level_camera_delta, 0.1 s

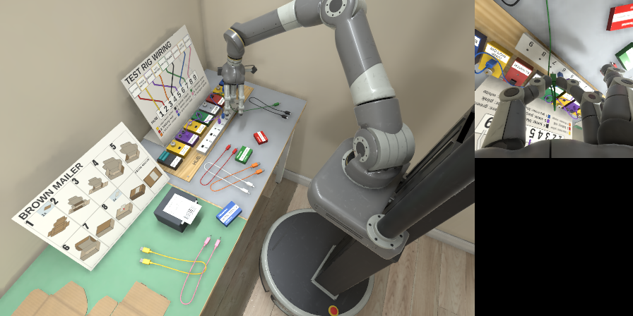R -32 851 936, -12 99 -8, 20 -5 -98, 5, tips 0 -16 175, 30 96 176, 0 13 177, -30 95 176. Base. Camera 1777, 0 82 58, 100 0 0

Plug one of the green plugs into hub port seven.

R489524501500501502495t500521489i500500500m500467481r500500500 B500500500
